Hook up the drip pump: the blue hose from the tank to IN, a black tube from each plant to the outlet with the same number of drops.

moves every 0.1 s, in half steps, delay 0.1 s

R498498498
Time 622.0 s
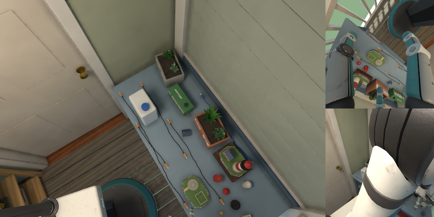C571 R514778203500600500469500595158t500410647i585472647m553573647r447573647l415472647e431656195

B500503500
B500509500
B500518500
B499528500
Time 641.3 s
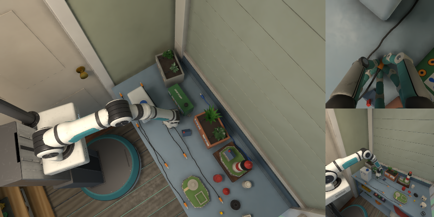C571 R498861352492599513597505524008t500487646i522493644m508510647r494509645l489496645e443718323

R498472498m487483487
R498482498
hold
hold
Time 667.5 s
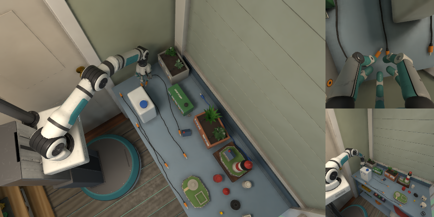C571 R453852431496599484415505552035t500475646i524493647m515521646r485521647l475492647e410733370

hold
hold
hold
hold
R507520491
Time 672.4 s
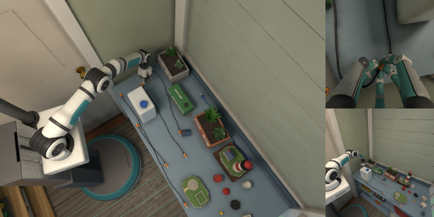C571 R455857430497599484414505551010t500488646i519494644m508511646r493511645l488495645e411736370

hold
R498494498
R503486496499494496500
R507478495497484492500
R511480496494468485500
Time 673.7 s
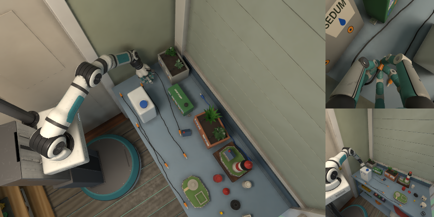C571 R464853428544587479413537468010t500488645i519494644m508511646r492511645l488496645e402728374

R517502492480444485500t500515490i487504493m486482484r509483488l517509488
R517502492478442487500t500513492i490504495m487484486r507486491l515509490
R517502492477442489500t499515490i488504494m486482484r509484489l517509488
R519500493477442491500t499517489i485505492m484480482r510482487l519510486
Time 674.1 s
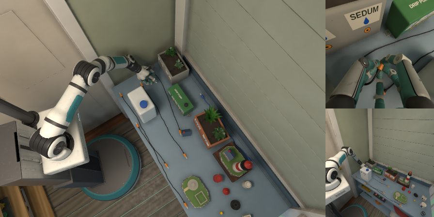C571 R469854427560579488439535429010t500488645i519494644m508511646r492511645l488496645e401726374

R520502491477442491500t499518488i484505491m483479480r511481485l520511485
R520502491477444491500t499518488
R521502493475444492500t499518488
R521502495477444493500
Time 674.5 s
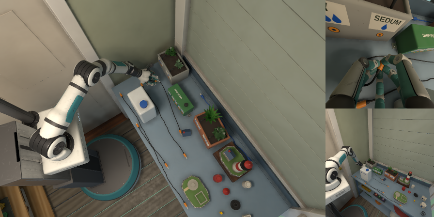C571 R473855426567574502478523405009t500488645i519494644m507511646r492511645l488496645e404724372

R519504495479446495500
R517504494480454495500
R516504498484462496500
R520510503493478495500
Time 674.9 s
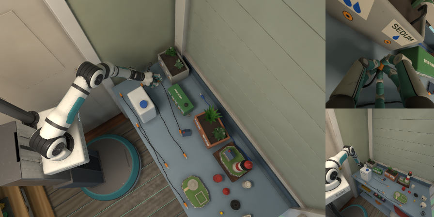C571 R478856426566573516516507401009t500488645i519494644m507511646r492511645l488496645e408724370

R523512507t499515490i488504494m485481483r509483488l517510488
R516508504t499513492i493502497m488484487r506486492l513509491
Rt499513492
Rt499513492
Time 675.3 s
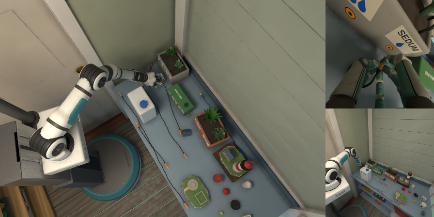C571 R482859427566573518522504403010t500488645i519494644m508511646r492511645l488496645e410727369

Rt499513492m487484486r507486491
R502496498
R515496506502498498500
R529496512502496498500
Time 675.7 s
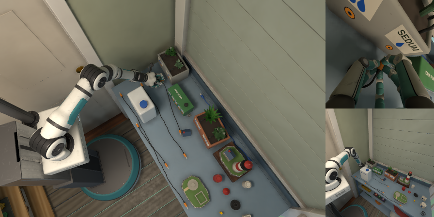C571 R482858427566572519522505403010t500488645i519494644m508511646r492511645l488496645e410728369

R527496512
R515496506
R506496503
hold
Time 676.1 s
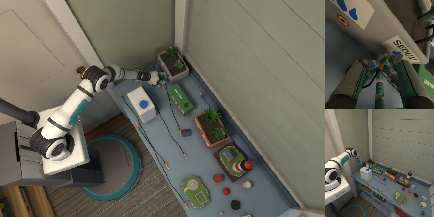C571 R487858430566572520524505403010t500488645i519494644m508511646r492511645l488496645e412730369

Rt499513492i494502498
hold
hold
hold
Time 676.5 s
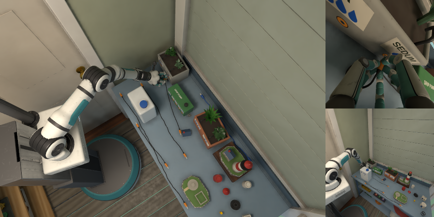C571 R487858430567572520524505403010t500488645i519494644m508511646r492511645l488496645e412730369

R500496498498500500500
R502496498
R502498498
R502498498
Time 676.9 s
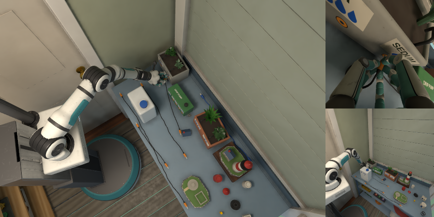C571 R488858430567572519524504403010t500488645i519494645m508511646r492511645l488496645e412731369

R502498498
R501500496
R501502496
R501500496
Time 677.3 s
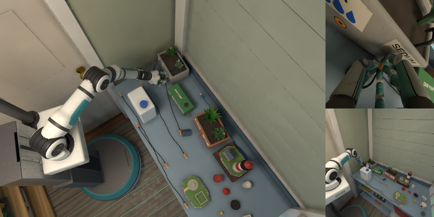C571 R488858431567572519524504403010t500488645i519494644m508511646r492511645l488496645e412731369

R501498496t499514491i494503497m486483484r508484489l515510490
R500498498t499516490i491504496m484481482r509482488l517510488
Rt499518488i489504494m483479480r511480485l519511486
R500496498t499518488i488505494m482478479l520511485
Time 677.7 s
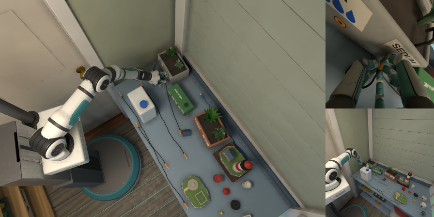C571 R488858431567572520524504403010t500488645i519494644m507511646r492511645l488496645e412731369

Rt499518488
Rt499518488
Rt499518488
Rt498516489i491503496m484480481r509482488l517511488
R502498498502500498500t499513491i496502498m486483485r506486491l513509491
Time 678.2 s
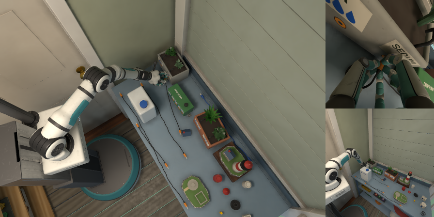C571 R489858431567572519524504403009t500488645i519494644m507511646r492511645l488496645e412731368

R502498498503498494500t499511493i498501500m488486488r505488493l510508494
R502498498503498490500t499509495i500500501m490487490r503490495l508507495
R502498498506498487500t499508496i501500501m491489492r502491496l506507496
R502498498508498485500t499507496m492490492r502492496l505507496
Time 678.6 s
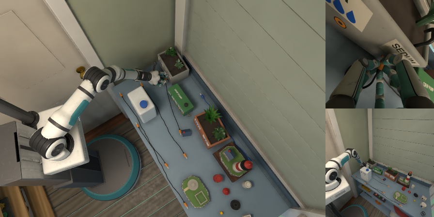C571 R489858431569569521525505403010t500488645i519494645m507511646r492511645l487496645e412732369

R502496498508498485500t499507496i502500501m493491493r501493497l505506497
R502496498508496485500m494491494l505506497
R502496500509496483500t500505498i496501498m496493496r505495497l508501496
R502496500509498483500
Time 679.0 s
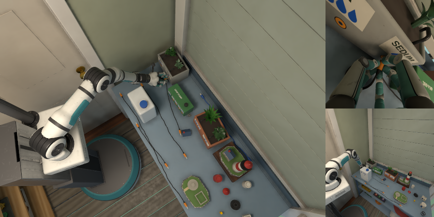C571 R489859431576559527528507404011t500487646i521493645m507511646r491511645l486498646e411735369

R502494500508498487500i496501498l507500497
R502494500505498493500
Rm496494496
hold
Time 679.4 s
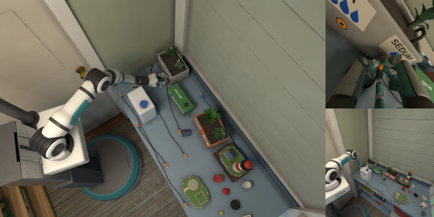C571 R489859431579553530530509405010t500487646i518494644m508511646r492511645l488496645e411737370

hold
R502492500495508509500
R500490500491514519500
R500492502494510515500
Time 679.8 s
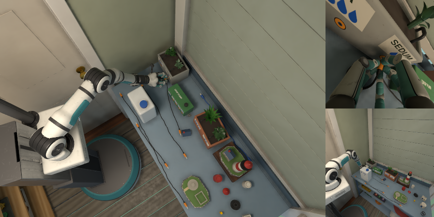C571 R489858431578557526526508404011t500487646i518494644m508511646r492511645l488496645e411736370

R502496502
R504498501
R506498501
R506498499503500494500
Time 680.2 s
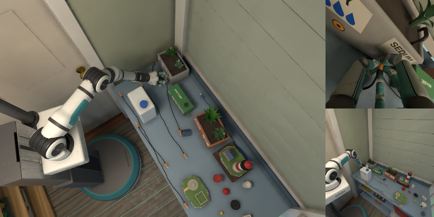C571 R489858431576561522523507403010t500487646i518494644m508511646r492511645l488496645e410735370

R504498499505500491500
R504500499506498487500
R504498499506498485500
R502498498506498485500
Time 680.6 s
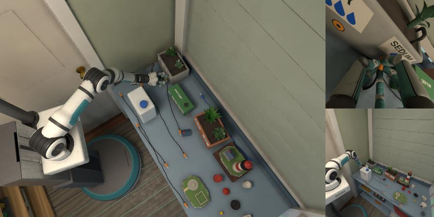C571 R489858431580554525525508403010t500487646i518494644m507511646r492511645l488496645e410738370

R502498498506498487500
R504496501505498493500
hold
hold
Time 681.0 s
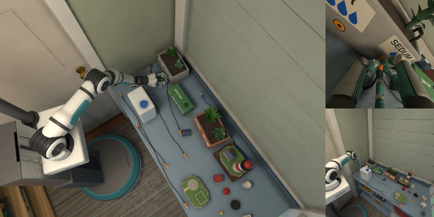C571 R489859431583549528527510404010t500487646i517494644m507511646r493511645l488496645e410740371

R506492501494506511500t500507496i497501498m495491495r505494495l508502495
R508492503487510522500t500513492i488504493m489484489r510486490l516505489
R509492505491508517500t500520487i479507486m484477480r515479481l525508481
R510496503493504507500
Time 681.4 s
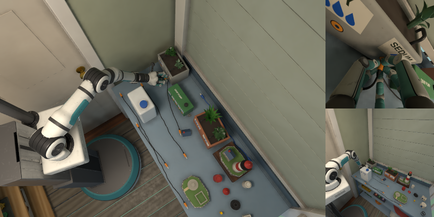C571 R490858432578558521521507402008t500488646i517494643m507511645r493509644l490497644e410737370

R506500501477502493500
R506502501460500480500
R506502503451500475500
R506502501449502474500
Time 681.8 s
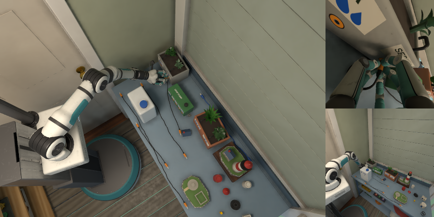C571 R490858432585552507520480404008t500489645i517496643m506511645r493509644l490497644e405745373

R506504501449502474500
R508504499455502477500
R508502497483502491500
R511500496513500508500
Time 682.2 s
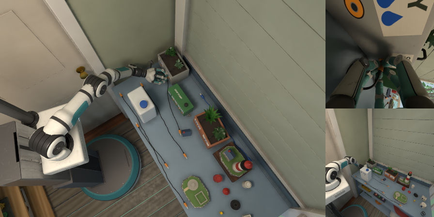C571 R490858432591540494515453413008t500489645i517497642m504513645r492509644l490497644e401760373

R511498494534500519500
R513500494545502525500
R513502494551502528500
R513504494545502525500
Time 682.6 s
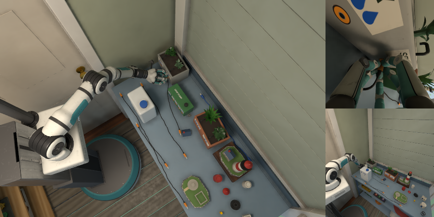C571 R490858432584553509521484403008t500489645i517496642m505512645r493509644l490498644e406744373

R513506496515502510500
R512508498481502493500
R512508500462502482500
R512508500453502477500
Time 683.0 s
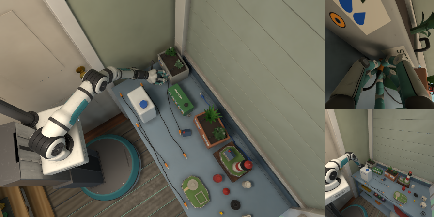C571 R490858432586551506520478404008t500489645i517496642m506512645r493509644l490497644e405747373

R514508500449502476500
R514508498455502479500
R515506496486502496500
R515504494522500513500
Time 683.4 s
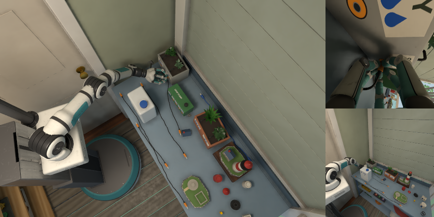C571 R490859433592538493514450414008t500490645i518498642m504513645r492509644l490497644e400762373

R517502492541500522500
R517504492547502527500
R517504494548502529500
R517506494543502526500
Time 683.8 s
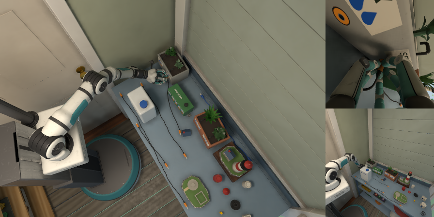C571 R490858433584553510521486403008t500489645i517496642m505512645r492509644l490498644e406745372

R517506496511502510500
R516508498475502490500
R514510500456502480500
R514508500451502477500
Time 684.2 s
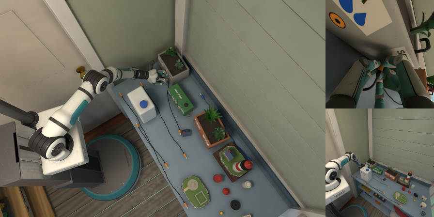C571 R491858433587550505519476405008t500489645i517497642m505512645r492509644l490497644e405749373

R512508498449502476500
R509506495453502477500
R507504493469502487500
hold
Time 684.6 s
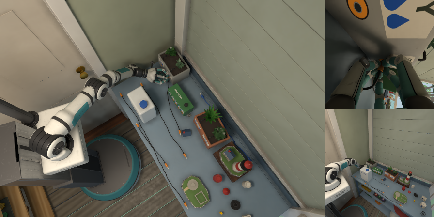C571 R492859433593536492513447416008t500490645i518498642m504513645r492509644l491497644e400764372

R503502492496500499500
R499500492
hold
hold
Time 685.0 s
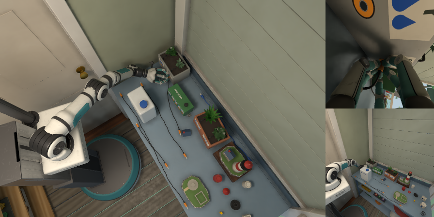C571 R492859433594535492513445418008t500490645i518497642m504513645r492509645l491497644e400767371

R501500496500500500500
R504498499500498500500
R506498499
R508498501500498500500
